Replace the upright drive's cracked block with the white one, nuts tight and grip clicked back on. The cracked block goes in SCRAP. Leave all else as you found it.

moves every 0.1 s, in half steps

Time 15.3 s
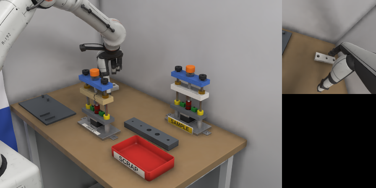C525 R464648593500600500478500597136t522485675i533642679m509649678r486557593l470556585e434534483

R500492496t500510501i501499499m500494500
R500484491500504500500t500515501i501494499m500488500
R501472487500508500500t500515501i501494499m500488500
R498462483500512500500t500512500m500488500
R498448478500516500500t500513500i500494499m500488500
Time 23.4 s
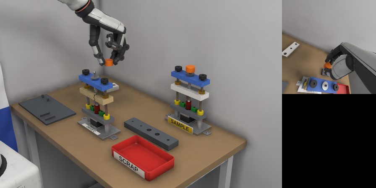C525 R474605543499600499591501542022t521546676i533589678m508590678r485561580l469559572e408499438

R521578528502574497500t503534487
R514588517502578497500i497482494
R509588512499578497500i497483494
R507588508499576497500
R506586506499574497500
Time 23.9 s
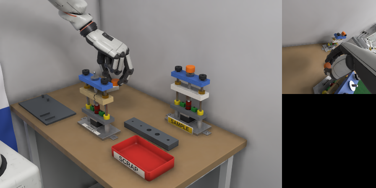C525 R478625549499600500598501480022t521546676i533588678m509590678r485561580l469559572e416513467

R506588506498570499500
R505588507500562500500
R503586502500542500500
R503580499500524500500
R501564498
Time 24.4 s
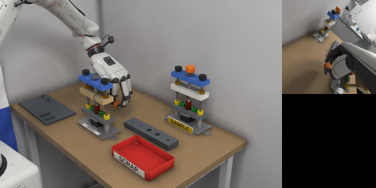C525 R479651551500600499572499431022t521546676i533588678m509590678r485561580l469559572e423533487

R501550498502502501500
R499532497
R499520497
R499508497t504531489i497484495m499484493
Rt505532488i497484494m499483493
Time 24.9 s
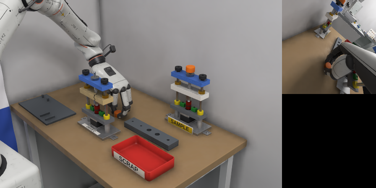C525 R479659551500600500571500430022t520546676i533588678m508590678r485561580l469559572e424537489

Rt505534487i497483494m499482492
hold
R499504497t504526492i498487496m500486495
R499502497t501509498i499496499m500495499
R499500497t500499500i500501500m500501500
R499500497t500499500i500501500m500501500
Rt500499500i500502500m500502500
Rt500498500i500502500m500502500
Rt500493500i500506500m500505500r500499502l500499502
Rt501487500i500511500m501510499r500500505
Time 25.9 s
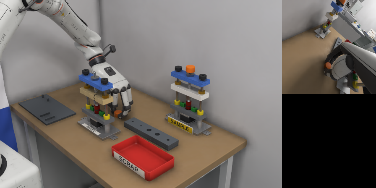C525 R479659551500600500571500430029t520543676i533592678m508593678r485561580l469559573e424537489

Rt502486500i500512500m501510499r500499506l501497507
Rt502488501i501510500m501506500r501495506l501499504
R499496497t501501501i501500501m500497501r500497510l501498509
R499480497t500505501i501493501m500491501
R501458498t500507500i500490500m500495500
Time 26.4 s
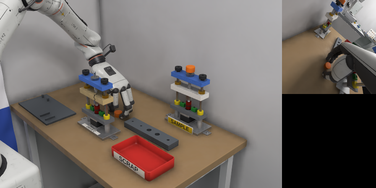C525 R479658551500600500572500430045t522533677i534600678m509598678r486557593l469556583e424536489

R501424498t499506500m500495500
R500402496t500501500i499498500m500499500
R501388498t501513497i499494499m500492498r500500498l501500498
R501380498t500502500i500499500m500499500r501500500l501500500
R499378497498502499500t500508498i500496499m500496499r500500499l501500500
